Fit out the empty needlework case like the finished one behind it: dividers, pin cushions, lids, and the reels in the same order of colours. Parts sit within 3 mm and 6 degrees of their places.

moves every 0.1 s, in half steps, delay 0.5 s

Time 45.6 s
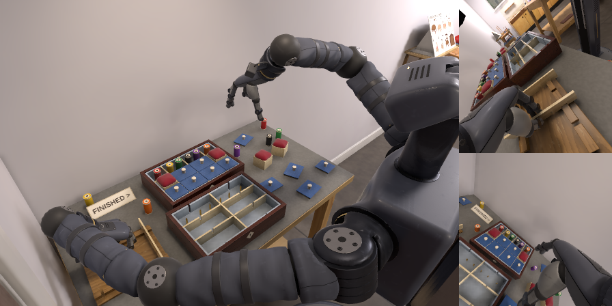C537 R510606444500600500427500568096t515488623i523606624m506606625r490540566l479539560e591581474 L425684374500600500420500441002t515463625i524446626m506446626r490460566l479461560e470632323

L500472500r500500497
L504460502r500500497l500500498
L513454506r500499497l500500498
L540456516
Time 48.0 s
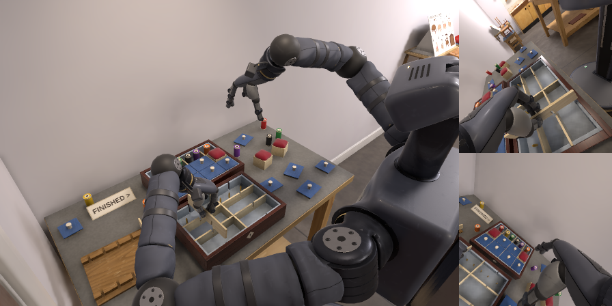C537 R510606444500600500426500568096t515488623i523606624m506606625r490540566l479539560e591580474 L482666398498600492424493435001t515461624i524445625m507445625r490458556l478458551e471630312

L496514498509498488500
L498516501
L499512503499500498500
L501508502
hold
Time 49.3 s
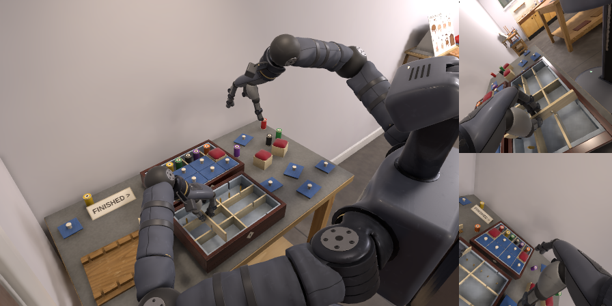C537 R510606444500600500427500568096t515488623i523606624m506606625r490540566l479539560e591580474 L482670398506600497425503434001t515461624i524445625m507445625r490458556l478458551e472633309

L503508498506500506500
L502510496505500504500
L502514496
L502520499
L500526500
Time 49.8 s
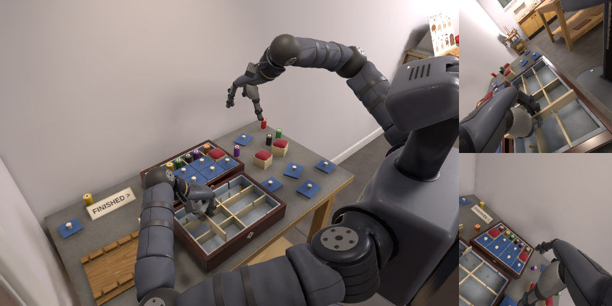C537 R510606444500600500427500568096t515488623i523606624m506606625r490540566l479539560e591580474 L482671398505600499425503434001t516461624i524445625m507445625r490458556l478458551e472633309

L500526500
L500520500
L500516500
L500510500
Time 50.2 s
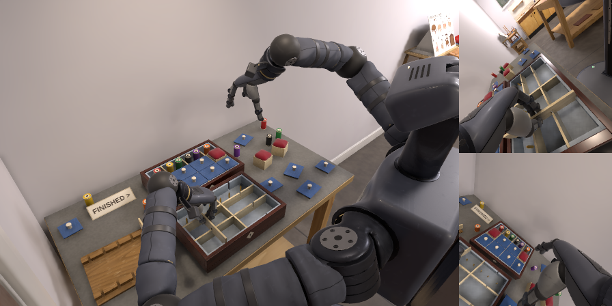C537 R510606444500600500427500568096t515488623i523606624m506606625r490540566l479539560e591580474 L482674398502600502425503434001t516461624i524445625m506445625r490457556l478458551e472634306

hold
hold
hold
hold
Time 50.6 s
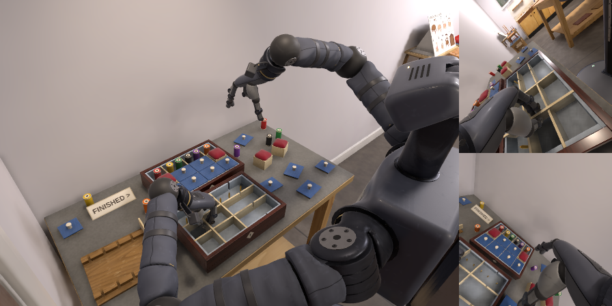C537 R510606444500600500427500568096t515488623i523606624m506606625r490540566l479539560e591580474 L482679398502600502425503434001t516461624i524445625m506445625r490457556l478458551e473636306

L500500500500502500500t500495499i499502500m500503499
Lt501500500i500501500m500501500
Lt500501500i500499500m500498500
L500500500t500503500i500497500m500497500
Lt500503500i500496500m500496500
L500496500t500506500i500493500m500493500r500501502l500501501
L500484500r500501504l500501504
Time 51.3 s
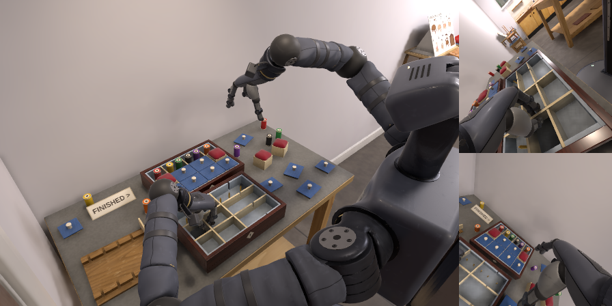C537 R510606444500600500427500568096t515488623i523606624m506606625r490540566l479539560e591580474 L482679398502600502424503435001t516462624i524445625m507445625r490457556l478458551e473636306

L496472498l500501503
L480454493501502502500t499502500r500501506l501501505
L461440488t499499500r500501507l501501505e492468502
L436446482498504501500t500494499i500503499m500502499r500501504e492472507
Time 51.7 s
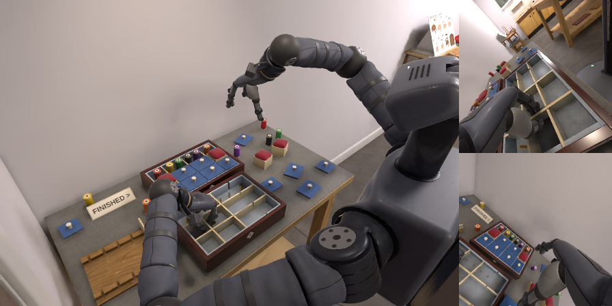C537 R510606444500600500427500568096t515488623i523606624m506606625r490540566l479539560e591580474 L482679398502600502424503435008t516465624i524442625m507441625r490457556l478458551e473636307

L416464475t500499500i500501500m500502500r500500502e494482510
L405486472498504501500t500498500i500502500
L402502471498506501500t500502501i500500501m500500501r500500501l500500501
L410516473498506501500
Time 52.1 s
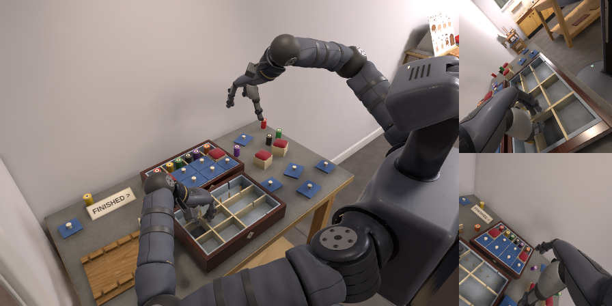C537 R510606444500600500427500568096t515488623i523606624m506606625r490540566l479539560e591580474 L479671397502600502424503436017t515469624i524437625m507437625r490459562l478460556e473634306

L421526476498504504500
L439532482498504504500t500501500
L458532487
L477528493
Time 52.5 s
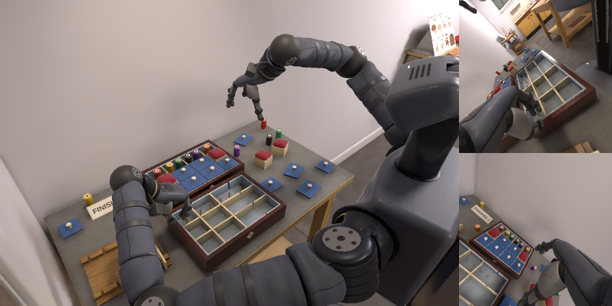C537 R510606444500600500427500568096t515488623i523606624m506606625r490540566l479539560e591580474 L460665391501600501422502438013t515466624i524439625m507438625r490459566l479461559e471630308

L492520498
L498510501
hold
L500500500
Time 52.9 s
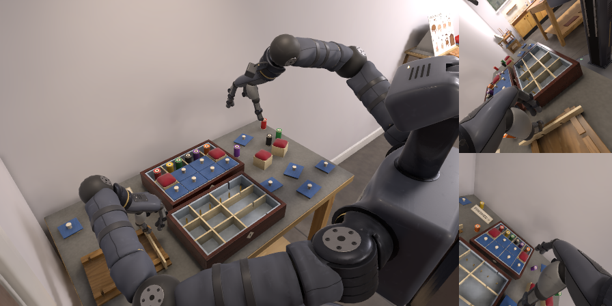C537 R510606444500600500427500568096t515488623i523606624m506606625r490540566l479539560e591580474 L446670387501600500420501440014t515468625i524439626m507438625r490459566l478461560e470630314

hold
hold
L500510500
L500522500
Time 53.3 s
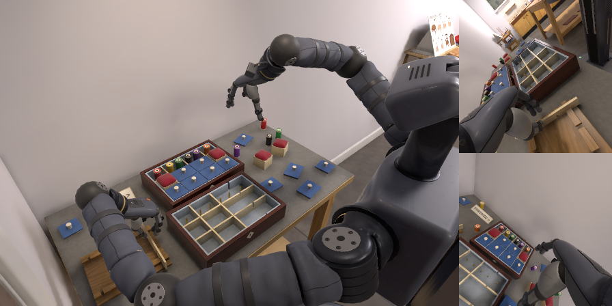C537 R510606444500600500427500568096t515488623i523606624m506606625r490540566l479539560e591580474 L442675386500600500420500441015t515468625i524439626m507438625r490459566l478461560e470632315

L501532502
L500536500t500495500i500506500m500505500
L500530500t500494500
L500518500i500507500m500506500
L502508499t500495500i500507500m500506500
Lt500495500m500506500e497494499
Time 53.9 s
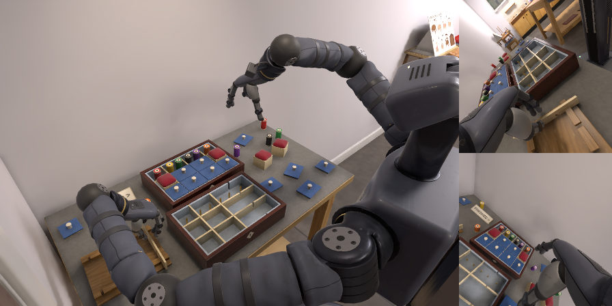C537 R510606444500600500427500568096t515488623i523606624m506606625r490540566l479539560e591580474 L442677386500600500420500441015t515468625i524439626m507438625r490459566l478461560e471633315

L500500500t500498499m500501499
Lt501493497i498505498m499501498r500500499l501500499
Lt501488495i498506497m499503497r500500497l501500497
Lt501487496i498507497m499505498
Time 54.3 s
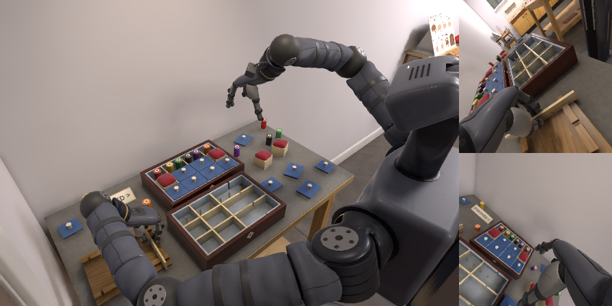C537 R510606444500600500427500568096t515488623i523606624m506606625r490540566l479539560e591580474 L442683386500600500420500440005t515463625i524444626m507443626r490459566l478461560e471635316

Lr500500497l501500497
Lr500500497l501500498
R501502502t500504501i500493501m500496500 L500496500l500500498
R505508509t500512501i500485501m500488500 L500486500r500500497l500500498
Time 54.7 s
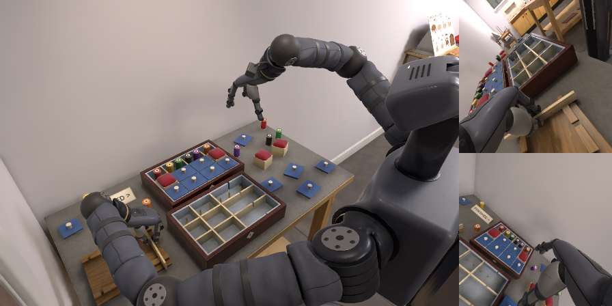C537 R510606444500600500427500568096t515488623i523606624m506606625r490540566l479539560e591580474 L442684386500600500420500440002t515463625i525447627m506446625r490459566l479461560e471634316

R514518520500498500500i501486501m500488500 L503472501
R526534536500494500500t500512500i501496500m500488500 L510450506i498508497r500499497l500499498
R536548553500492500500t500505500i500497500m500495500 L520430511
R543558563500492500500t500502500i500501500m501500500 L541426522
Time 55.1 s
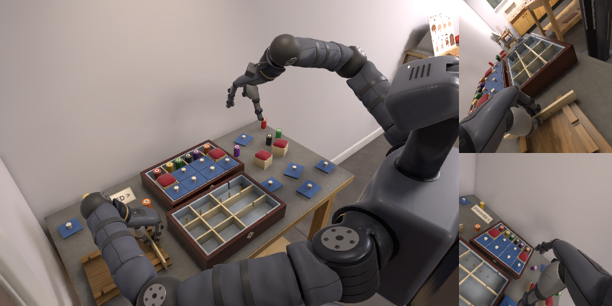C537 R510606444500600500427500568096t515488623i523606624m506606625r490540566l479539560e591580474 L442684386500600500420500440001t515462624i524446626m506446625r490460562l479461556e471634316

R546564568500490500500t500506500i500497500m500498500r500500499l500500499 L560432532497498499500r500499498l500499498
R545566569500490500500t500502500i500498500 L574448540e497484499
R545566569500492500500t500505500 L582462545497498499500e498488504
R545564566500490500500t500499500m500499500 L584476546r499499499e499498510
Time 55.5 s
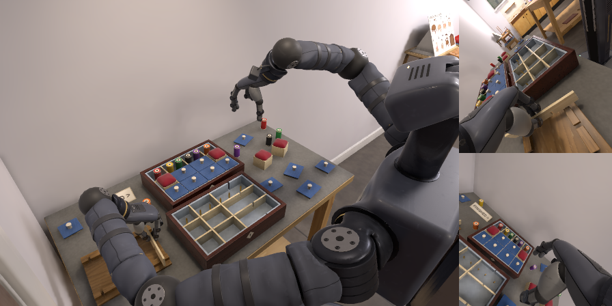C537 R513610448500600500425500566076t515501624i524591626m506593625r490540566l479539560e595584478 L443678386500600500420500440001t515462624i524447626m506446625r490460559l479460554e471633315

R545564566500490500500r500500501 L587484546499496498500e498504517
R545566569500492500500 L588492548499496498500e498500520
R545566569500492500500 L588498548e498506529
R544566567500490500500 L588502548500498500500e499508533
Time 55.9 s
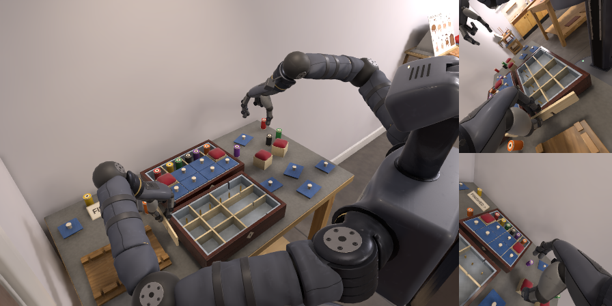C537 R522624462500600500421500561068t515506624i524589626m506590625r490540566l478539559e610595487 L455663393500600499420499440000t515462624i525447626m506446625r490458557l478459551e470629314

R544566567500490500500 L588506548497496499500e499506538
R544566567500492500500 L588510548497496499500
R544566567500492500500 L587512546
R542564561500492500500 L581516543499498498500
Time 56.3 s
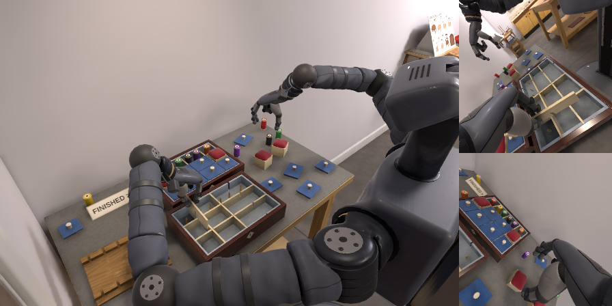C537 R532638477500600500417500555068t515506624i524589626m506589625r490540566l478539559e628606491 L474659403500600497422498438000t515462624i525447626m506446625r490458556l478459551e469628318

R538560557500492500500 L574516540
R532550546500494500500 L560516532500498500500
R525540534500496500500 L545516522500498500500
R515528521501496502500 L528512516
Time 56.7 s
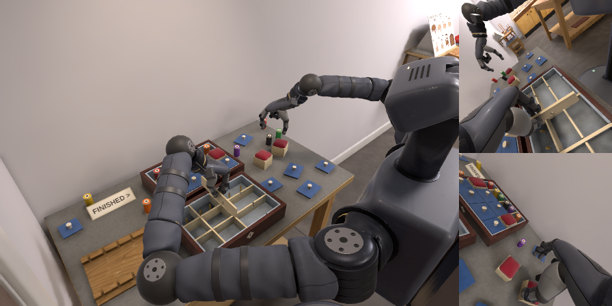C537 R542653492500600500413500549068t515505624i524589626m506589625r490540566l478539559e643614490 L493661414500600495423497436000t515462624i525447626m506446625r490458556l478459551e469630327

R506516510 L516510507
R502508503 L506506503e500496504
hold
hold
